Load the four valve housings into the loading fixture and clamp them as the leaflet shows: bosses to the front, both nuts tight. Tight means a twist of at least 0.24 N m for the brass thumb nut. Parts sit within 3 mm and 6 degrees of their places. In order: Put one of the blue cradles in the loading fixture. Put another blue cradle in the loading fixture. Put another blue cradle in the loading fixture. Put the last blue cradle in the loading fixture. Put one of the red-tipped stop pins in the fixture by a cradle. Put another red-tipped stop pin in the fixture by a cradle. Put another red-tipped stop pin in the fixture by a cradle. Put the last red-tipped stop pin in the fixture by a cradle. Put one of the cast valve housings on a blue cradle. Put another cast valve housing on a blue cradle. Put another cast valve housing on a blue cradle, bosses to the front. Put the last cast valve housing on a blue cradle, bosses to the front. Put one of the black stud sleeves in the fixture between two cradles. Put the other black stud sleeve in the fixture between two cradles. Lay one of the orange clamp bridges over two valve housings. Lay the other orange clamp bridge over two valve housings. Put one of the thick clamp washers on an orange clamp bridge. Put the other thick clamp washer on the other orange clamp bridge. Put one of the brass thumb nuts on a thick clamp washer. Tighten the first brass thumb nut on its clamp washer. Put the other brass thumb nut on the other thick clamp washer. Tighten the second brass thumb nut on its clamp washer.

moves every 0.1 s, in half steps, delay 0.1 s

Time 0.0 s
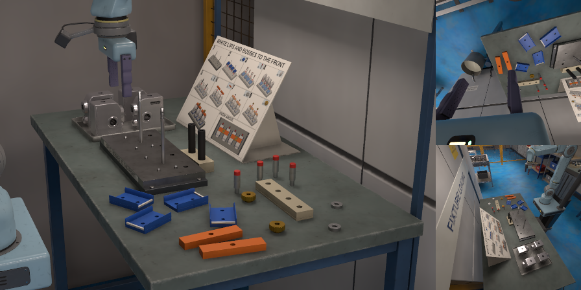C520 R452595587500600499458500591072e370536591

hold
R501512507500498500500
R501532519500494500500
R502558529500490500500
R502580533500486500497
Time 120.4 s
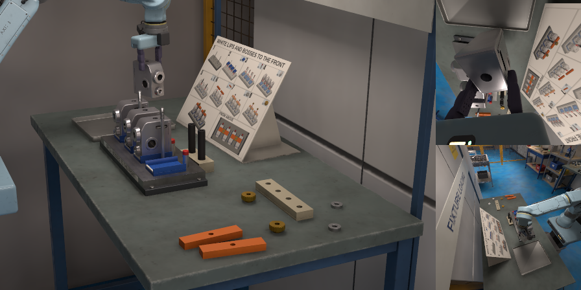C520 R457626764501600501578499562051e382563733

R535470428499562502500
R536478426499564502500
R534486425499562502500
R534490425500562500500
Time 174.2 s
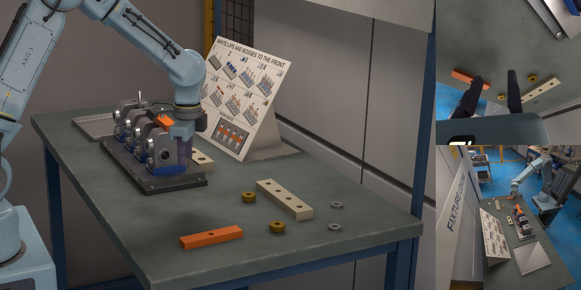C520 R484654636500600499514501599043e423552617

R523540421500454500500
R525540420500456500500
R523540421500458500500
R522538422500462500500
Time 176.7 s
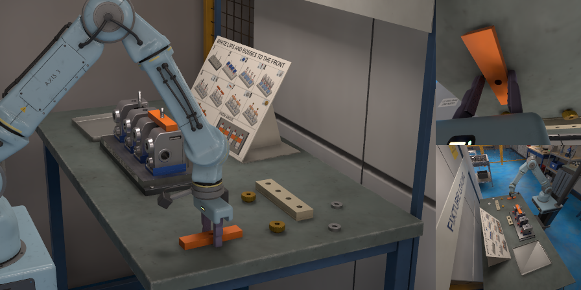C520 R495681599500600500454500589032e448562599

R500500500500500500468
hold
hold
hold
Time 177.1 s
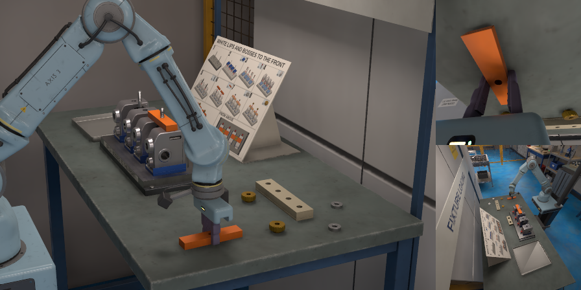C520 R495681599500600500454500589030e448562599

hold
R498476503
R496454511500498500500
R488438532498494499500
R480432558498488499500
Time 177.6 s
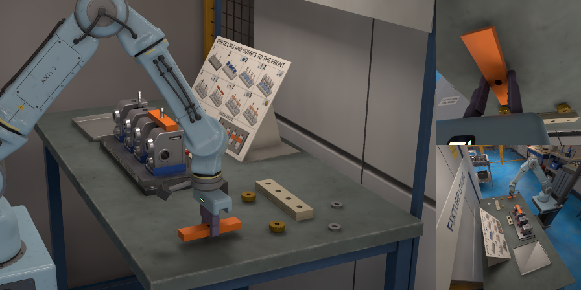C520 R494673602500600500452500588030e442558600

R473436579500482500500
R470444584500478500500
R469450586500476500500
R469450586500474500500
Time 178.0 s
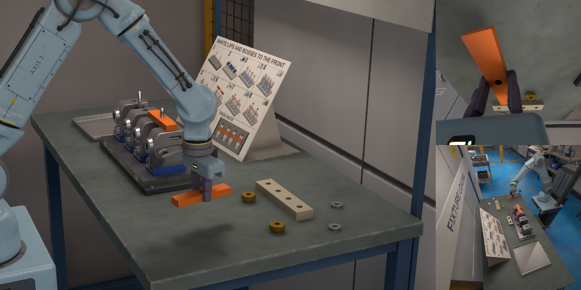C520 R488661619500600500439500579030e431552605

R470450584500472500500
R471450582500470500500
R470450584500468500500
R470450584500468500500
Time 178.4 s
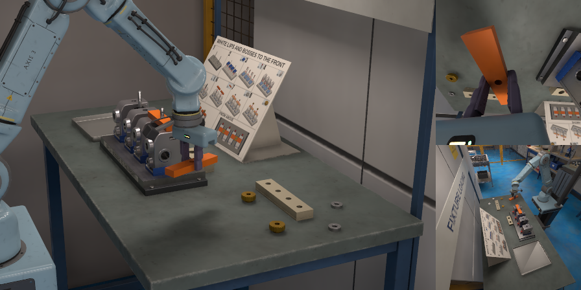C520 R481651637500600500423500564030e423549609

R470450584500468500500
R471450582500468500500
R471452582500466500500
R471452582500466500500
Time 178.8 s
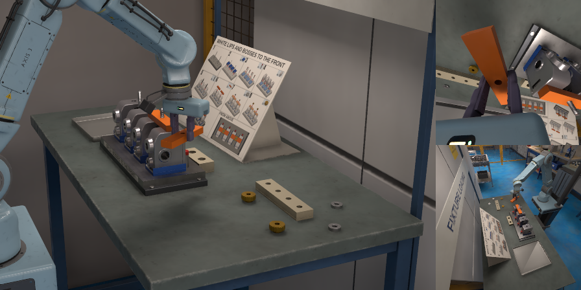C520 R474639658500600500408500540030e419548612

R470456584500464500500
R469460586500464500500
R468464588500464500500
R468470588500464500500
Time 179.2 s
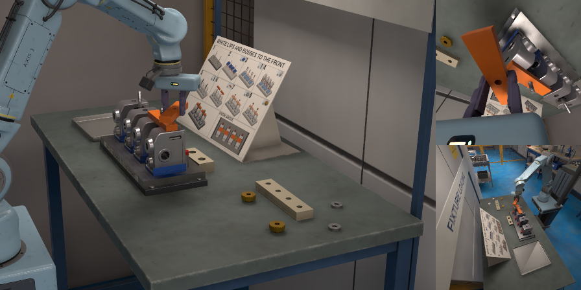C520 R467631676500600499401500514030e417550618

R469480590502464501500
R468492592502464501500e502526552
R468500592500466500500
R465500593500466500500
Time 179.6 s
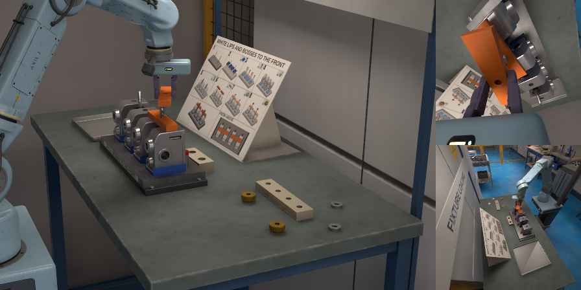C520 R460630696499600499401499487030e418555628

R468500592500468500500
R467500594501470498500
R468502592501474498500
R469500586500478500500
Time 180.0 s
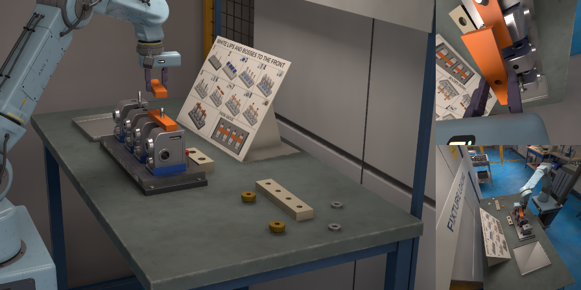C520 R453631716500600499406499466030e419565642

R474500573500482500500
R478502559503486499500
R484500539503492499500
R490498525500496500500
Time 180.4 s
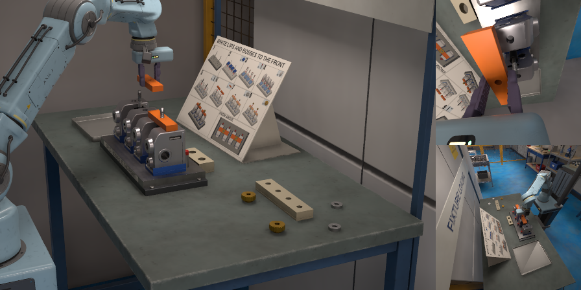C520 R449632728499600499409499458030e419575652

R496496511
hold
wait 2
R500498500
R493500496
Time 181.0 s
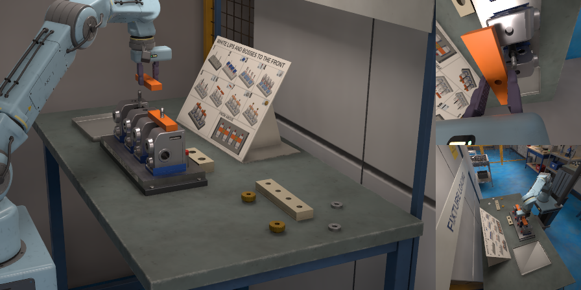C520 R449632729499600499409499458030e418576653

R480502491
R472502488501500498500
R472502488
R482504492
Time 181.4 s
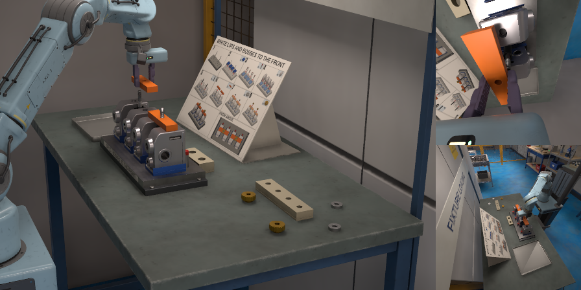C520 R445633727500600500409500458030e416572650

R493504496
R499508497
R501514498
R500514500
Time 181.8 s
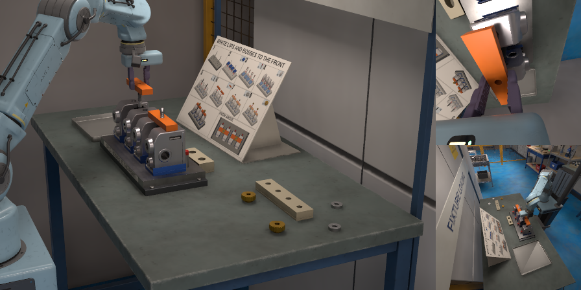C520 R443636726500600500409500458030e416571650

R500506500
hold
hold
hold
